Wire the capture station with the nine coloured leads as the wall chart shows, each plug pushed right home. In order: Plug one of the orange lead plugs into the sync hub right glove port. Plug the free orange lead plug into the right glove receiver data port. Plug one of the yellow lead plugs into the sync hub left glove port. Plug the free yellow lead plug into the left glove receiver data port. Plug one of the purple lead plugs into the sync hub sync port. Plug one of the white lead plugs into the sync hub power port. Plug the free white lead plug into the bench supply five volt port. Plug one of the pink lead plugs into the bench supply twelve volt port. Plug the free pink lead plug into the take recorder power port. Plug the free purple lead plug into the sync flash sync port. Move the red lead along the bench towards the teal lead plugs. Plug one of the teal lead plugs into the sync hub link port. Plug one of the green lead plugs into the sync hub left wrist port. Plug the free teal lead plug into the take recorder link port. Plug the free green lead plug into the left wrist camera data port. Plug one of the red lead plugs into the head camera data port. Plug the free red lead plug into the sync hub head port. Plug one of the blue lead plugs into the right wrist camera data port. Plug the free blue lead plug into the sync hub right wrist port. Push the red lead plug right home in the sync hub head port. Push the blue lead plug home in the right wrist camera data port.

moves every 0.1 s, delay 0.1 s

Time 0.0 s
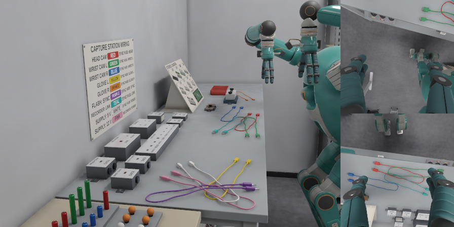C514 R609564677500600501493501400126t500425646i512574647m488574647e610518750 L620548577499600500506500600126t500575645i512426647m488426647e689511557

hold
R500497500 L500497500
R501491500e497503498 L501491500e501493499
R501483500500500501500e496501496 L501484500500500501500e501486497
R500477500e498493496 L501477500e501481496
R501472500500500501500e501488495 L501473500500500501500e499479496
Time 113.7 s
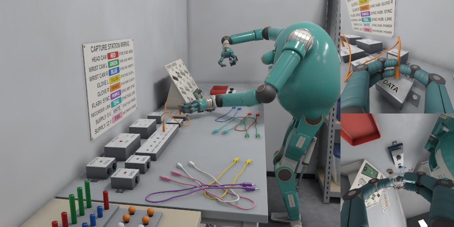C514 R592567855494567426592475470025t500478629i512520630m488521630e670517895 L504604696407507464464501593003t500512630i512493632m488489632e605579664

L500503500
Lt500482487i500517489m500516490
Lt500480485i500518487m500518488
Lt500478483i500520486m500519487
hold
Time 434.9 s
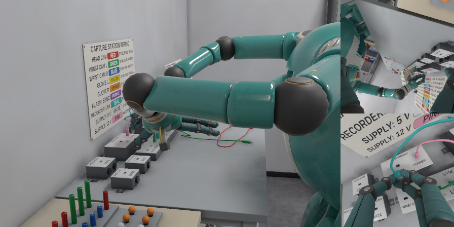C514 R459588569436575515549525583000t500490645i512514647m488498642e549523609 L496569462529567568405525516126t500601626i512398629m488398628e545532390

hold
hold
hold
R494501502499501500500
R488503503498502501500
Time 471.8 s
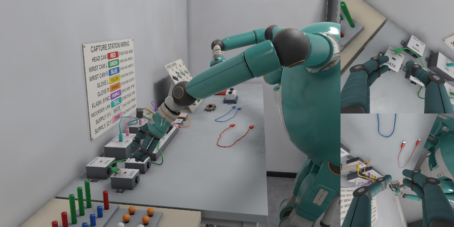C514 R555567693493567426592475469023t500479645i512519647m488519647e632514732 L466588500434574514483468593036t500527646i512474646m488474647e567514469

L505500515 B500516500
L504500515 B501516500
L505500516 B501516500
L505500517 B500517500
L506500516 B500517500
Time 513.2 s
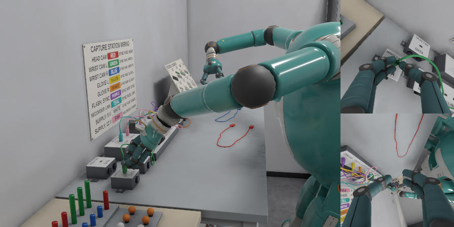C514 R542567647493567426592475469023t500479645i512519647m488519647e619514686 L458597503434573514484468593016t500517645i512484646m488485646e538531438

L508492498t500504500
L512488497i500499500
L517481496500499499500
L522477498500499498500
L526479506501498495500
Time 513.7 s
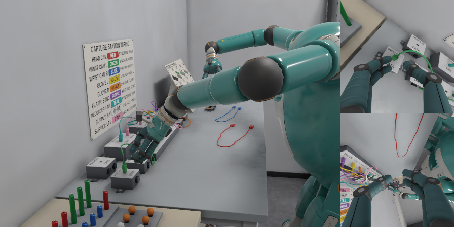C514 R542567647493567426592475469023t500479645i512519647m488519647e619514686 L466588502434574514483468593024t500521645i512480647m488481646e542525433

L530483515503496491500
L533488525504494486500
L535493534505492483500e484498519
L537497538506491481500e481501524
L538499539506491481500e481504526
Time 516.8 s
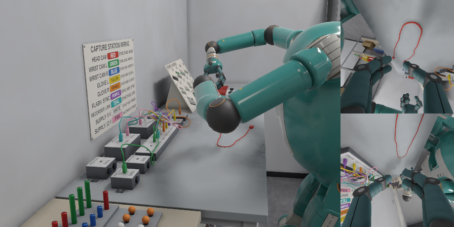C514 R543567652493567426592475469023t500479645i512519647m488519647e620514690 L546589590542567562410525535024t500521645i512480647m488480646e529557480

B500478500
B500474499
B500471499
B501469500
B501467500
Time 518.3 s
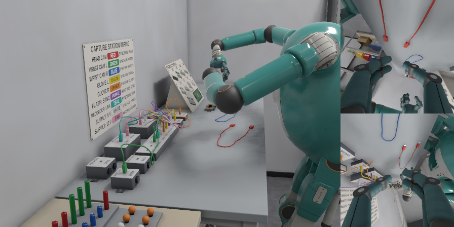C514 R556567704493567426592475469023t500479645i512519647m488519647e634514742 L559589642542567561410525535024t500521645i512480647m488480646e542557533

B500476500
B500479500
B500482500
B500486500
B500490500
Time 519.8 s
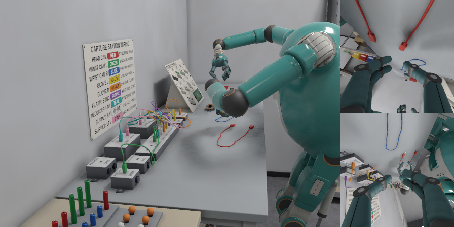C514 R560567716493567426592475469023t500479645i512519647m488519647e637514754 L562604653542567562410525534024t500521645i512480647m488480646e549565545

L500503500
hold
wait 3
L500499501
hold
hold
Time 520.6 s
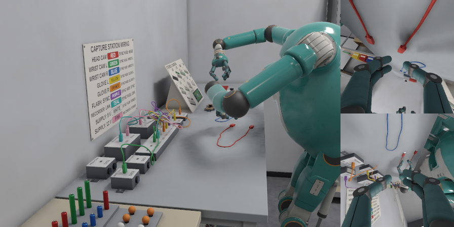C514 R560567716493567426592475469023t500479645i512519647m488519647e637514754 L562604653542567562409525534024t500521645i512480647m488480646e549565545

hold
L499505501500499500500
L499511502
L499516503500499500500
L499518504500499500500
L500516503500499500500
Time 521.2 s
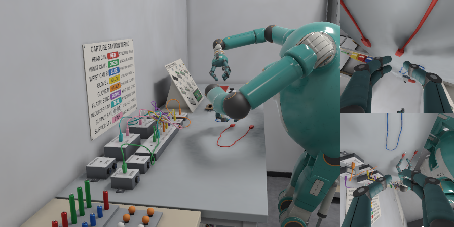C514 R560567716493567426592475469023t500479645i512519647m488519647e637514754 L561610654541567562409525533024t500521645i512480647m488480646e550568546

L501512501
L501509500
L501506499
L502506499
Lt500502501
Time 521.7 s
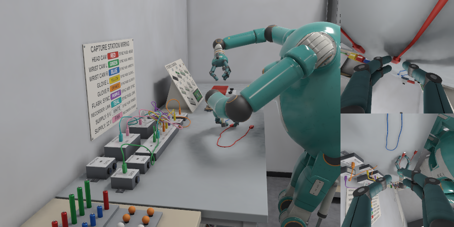C514 R560567716493567426592475469023t500479645i512519647m488519647e637514754 L561614655540566563409524532022t500520645i512480647m488480646e552569546

hold
Lt500503502
Lt500499502i500505500m500504500
Lt500498501
Lt500497501i500505500m500505500
Lt500496500i500506499m500505500
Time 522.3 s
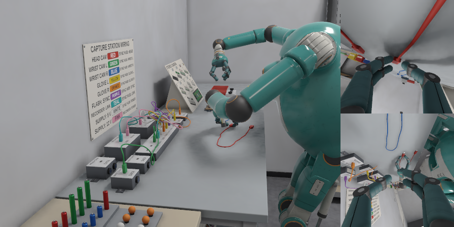C514 R560567716493567426592475469023t500479645i512519647m488519647e637514754 L561614655540566563408524532014t500516645i512484647m488485646e552569546

Lt500496501i500505500m500505500
Lt500498500i500502500m500505500
Lt500501500i500499500m500505500
Lm500505500
Lm500505500
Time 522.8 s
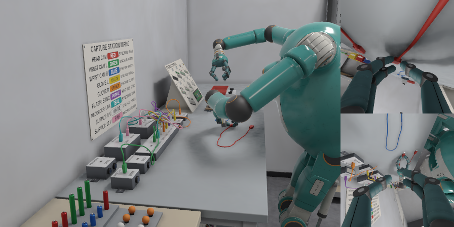C514 R560567716493567426592475469023t500479645i512519647m488519647e637514754 L561614655540566563409525532009t500514645i512485646m488491647e552569546

Lt500501500m500502500
Lt500497499i500502500m500501499
Lt500493498i500505499m500503498
Lt500491497i500507498m500505497
L501502498
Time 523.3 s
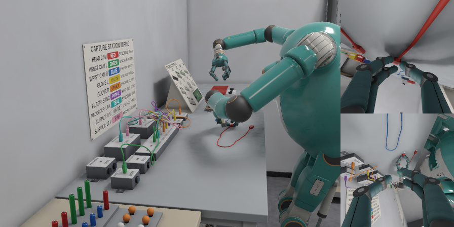C514 R560567716493567426592475469023t500479645i512519647m488519647e637514754 L561614655540566563409525532005t500512644i512485646m488496645e552570546

L500497498
L499489496499500501500
L497482493499501502500t500495498
L492480484499503505500t500499499i500506498m500498501
L487481474498504507500t500499500m500497502
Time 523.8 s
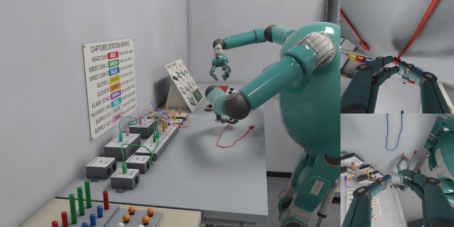C514 R560567716493567426592475469023t500479645i512519647m488519647e637514754 L560608651539569561408522534004t500512644i512484646m488498644e549565543

L482483463497506509500t500499500i500505499
L478485456496507511500
L477486453495508512500t500497499
L477486453495508513500t500496499
L477485454496508513500
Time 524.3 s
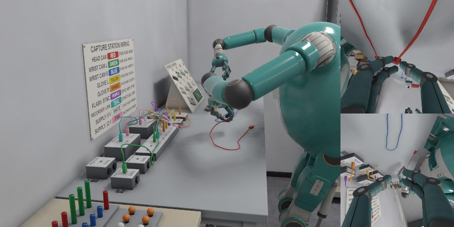C514 R560567716493567426592475469023t500479645i512519647m488519647e637514754 L549599627530581550411506544006t500513645i512485647m488496645e548550526

L477486454496508512500t500497499
L476486453496508512500t500497499i500505498
L476486453495508512500
L477487453495507513500
L477487454496507513500
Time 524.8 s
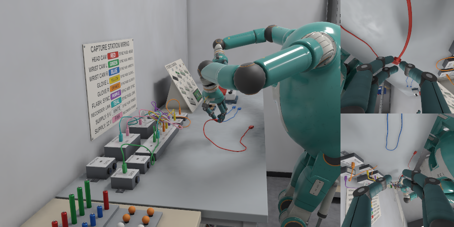C514 R560567716493567426592475469023t500479645i512519647m488519647e637514754 L537591600516591539419490557006t500513645i512485647m488496645e555536509

L477486453496508512500
L477486453495508512500
L477487453495507512500
L477486454496507512500
L479487457496507512500
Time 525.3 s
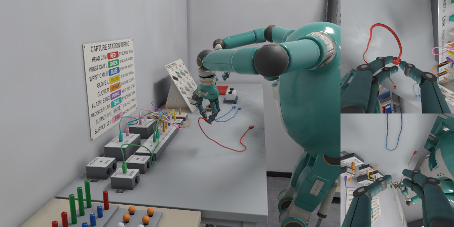C514 R560567716493567426592475469023t500479645i512519647m488519647e637514754 L525583573499596529432478570006t500513645i512485647m488496645e567522495

L481489463496506511500
L486492473497505508500
L491495483498503504500
L496498492499501502500
hold
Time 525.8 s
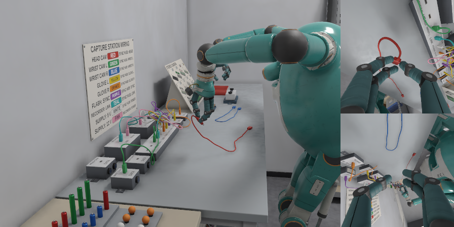C514 R560567716493567426592475469023t500479645i512519647m488519647e637514754 L519578559489596524441474576006t500513645i512485647m488496645e575514490

hold
hold
hold
hold
hold
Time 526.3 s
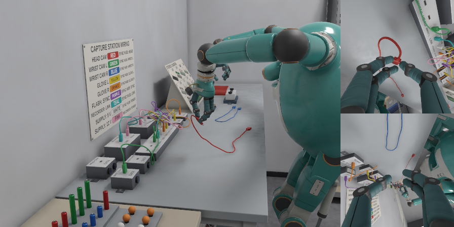C514 R560567716493567426592475469023t500479645i512519647m488519647e637514754 L519578559489596524441474576006t500513645i512485647m488496645e575514490

hold
B500502500
B500507500
B500512500
L499501498 B500518500
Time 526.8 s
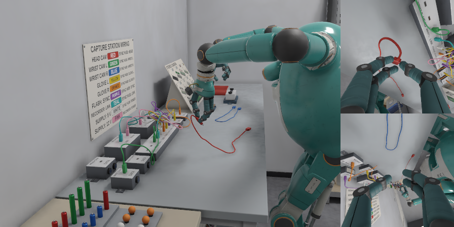C514 R559567712493567426592475469023t500479645i512519647m488519647e636514752 L518578556489596524441474576006t500513645i512485647m488496645e574514488

B500522500
B499526500
B499530501
B499533501
B500534500
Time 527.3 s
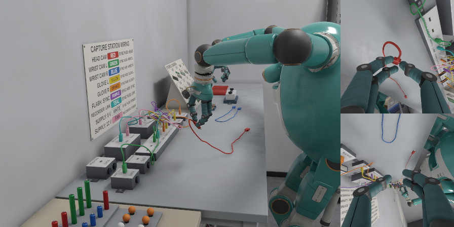C514 R555567698493567426592475469023t500479645i512519647m488519647e633514737 L515578542489596524440474576006t500513645i512485647m488496645e571514473

B500535500
B500535500
B499535501
B499534501
B500532500
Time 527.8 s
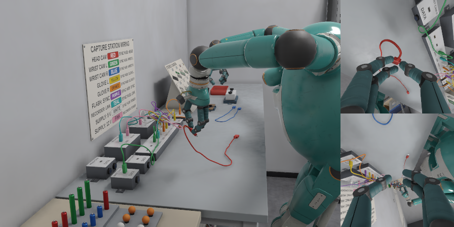C514 R550567679493567426592475469023t500479645i512519647m488519647e628514718 L510579523489596524440474576006t500513645i512485647m488496645e566514454

L500500500 B500528500
B500525500
B499521500
B499516500
B500511500
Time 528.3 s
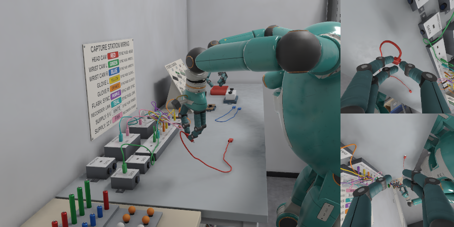C514 R547567666493567426592475469023t500479645i512519647m488519647e625514706 L507579510489596524440474576006t500513645i512485647m488496645e563514441

B500506500
hold
hold
hold
hold
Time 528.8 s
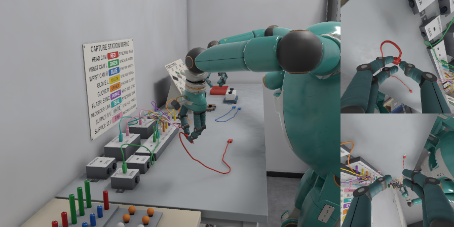C514 R547567665493567426592475469023t500479645i512519647m488519647e624514704 L507578509489596524440474576006t500513645i512485647m488496645e563514440

hold
L493500502499501502500
L485500505498503506500
L473500508497506510500
L462500511496509513500
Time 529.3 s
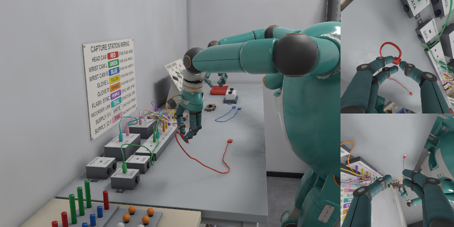C514 R547567665493567426592475469023t500479645i512519647m488519647e624514704 L500579510482596522446472580006t500513645i512485647m488496645e559518442

L455500513495510516500
L453501514494510518500i500506498m500501500
L453500514494510518500t500496498i500507497m500502499
L453500514495510518500t500495498i500508497
L454502513495510517500t500494498m500502499
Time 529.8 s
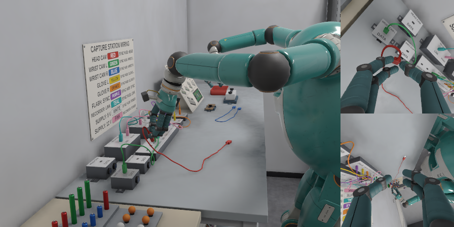C514 R547567665493567426592475469023t500479645i512519647m488519647e624514704 L473579516457589517472470591005t500513645i512485646m488497645e548527451

L455505512495509516500t500493497i500509497m500502499
L460511511496508515500t500492497i500510497m500503499
L466516511496507513500
L472520509497506510500
L476520508498505508500i500511496
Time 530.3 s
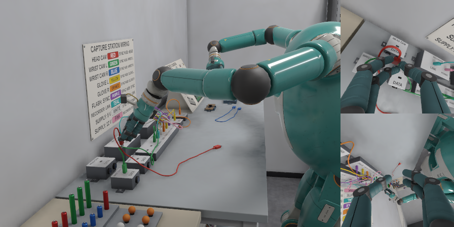C514 R547567665493567426592475469023t500479645i512519647m488519647e624514704 L452585521440578517494474596002t500512645i512485647m488500644e541536461

L483516505499503506500
L490510504499502504500i500508497m500499500
L495505502t500496498i500506498m500497501
L499502500500500501500t500497499i500505499
hold
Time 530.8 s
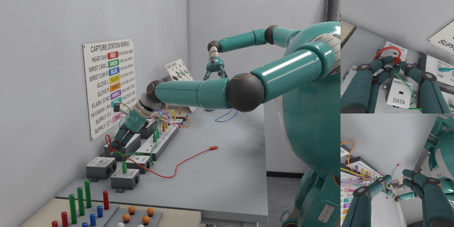C514 R547567665493567426592475469023t500479645i512519647m488519647e624514704 L446591522436574517499476597004t500512645i512484647m488498644e539540464

hold
Lm500499501
L499500500
L495502502499499501500
L490504504498498502500
L485506505498498502500
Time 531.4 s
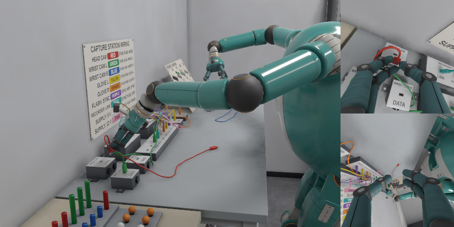C514 R547567665493567426592475469023t500479645i512519647m488519647e624514704 L444591523434574515497478597005t500512645i512484647m488496645e538541466

L482507506497497503500
L484508506497497503500
L488509504498498502500
L493506502499499502500
L498504501
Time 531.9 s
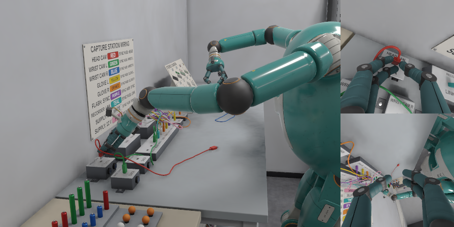C514 R547567665493567426592475469023t500479645i512519647m488519647e624514704 L437596525431571509494482598005t500512645i512484647m488496645e535544474

hold
L500501500
hold
hold
L501502500
L501504500501501501500
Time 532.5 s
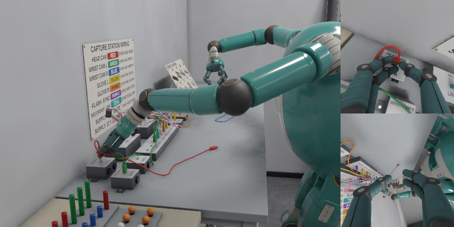C514 R547567665493567426592475469023t500479645i512519647m488519647e624514704 L437596525431571509494482598005t500512645i512484647m488496645e535545474

L501505500
L500504499
L500504500
L500504500
Li500506498m500501500
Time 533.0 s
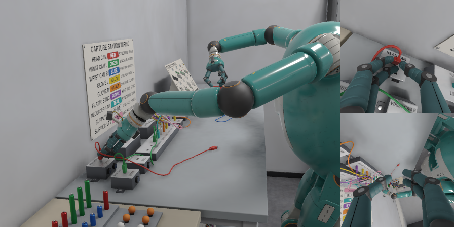C514 R547567665493567426592475469023t500479645i512519647m488519647e624514704 L437598525430570511496481598004t500512645i512484647m488497645e535546474

Lt500495498i500507498m500502499
Lt500494498
Lt500493497i500508497m500502499
Lt500491496i500510496m500504498
L500503499t500488494i500512495m500506497
L500504499t500488495
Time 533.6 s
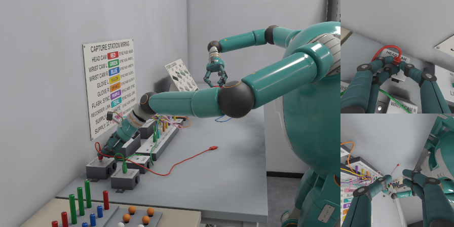C514 R547567665493567426592475469023t500479645i512519647m488519647e624514704 L437598525430570511496481598001t500511644i512484647m488500644e535546473

L500505499i500513495
L500505499
L500506499
L500507499
hold
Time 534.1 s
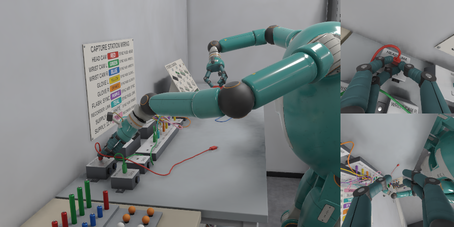C514 R547567665493567426592475469023t500479645i512519647m488519647e624514704 L437599525429570511496480598000t500510644i512484647m488501643e536546474

hold
L499507499
hold
L499507500
hold
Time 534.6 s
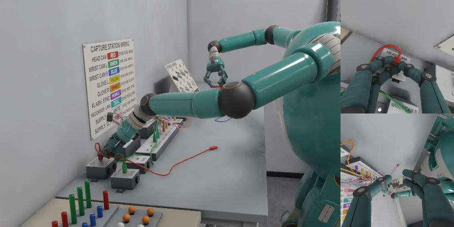C514 R547567665493567426592475469023t500479645i512519647m488519647e624514704 L437599525429570511496480598000t500510644i512484647m488501643e535547474

L499508499
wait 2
L500508499
hold
L500509499
hold
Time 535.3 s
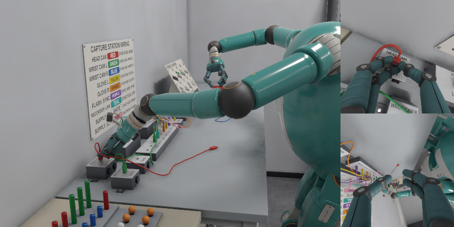C514 R547567665493567426592475469023t500479645i512519647m488519647e624514704 L437599525429570511496480598000t500510644i512484646m488501643e535547474

hold
hold
hold
L500504499t500491496i500511497m500500499
L499501499500500498500t500499499i500505498m500492502
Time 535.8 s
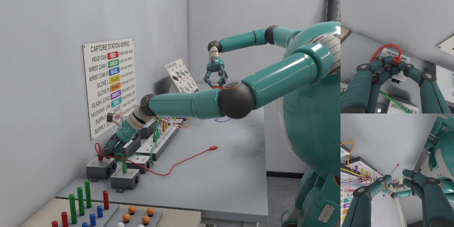C514 R547567665493567426592475469023t500479645i512519647m488519647e624514704 L437599525429570511496481598001t500510644i512484647m488501643e535547474

L498500499501502497500t500508501i500498500m500482504
L497499499502503496500t500511501i500496500m500480503
L497498499503503495500t500510501i500495500
L497497500503502496500
L498498500502501498500t500502500e498494501
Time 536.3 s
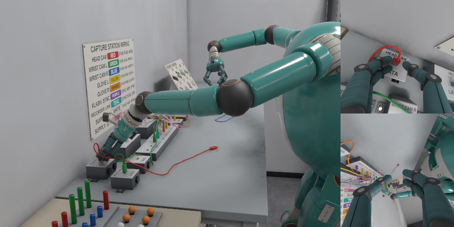C514 R547567665493567426592475469023t500479645i512519647m488519647e624514704 L436598525435574516498477597025t500522645i512480646m488481646e534544474

hold
L500501499t500499500
hold
Li500501500
hold
